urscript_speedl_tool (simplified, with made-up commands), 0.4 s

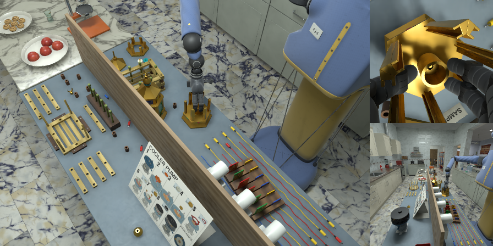R 63 1304 996, 3 96 -27, 9 -27 -96, 39, tips 0 -31 177, 15 31 178, -15 30 178. Base. Camera 2202, 0 83 56, 100 0 0

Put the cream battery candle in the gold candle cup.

speedl(in_tool([-0.006, 0.041, -0.177, -0.01, -0.01, 0.02]), a=5)
rq_move(191)
set_thumb([0.000, 0.000, 0.000])
set_index([0.000, 0.000, 0.000])
set_middle([0.000, 0.000, 0.000])
set_base([0.000, 0.000, 0.000])
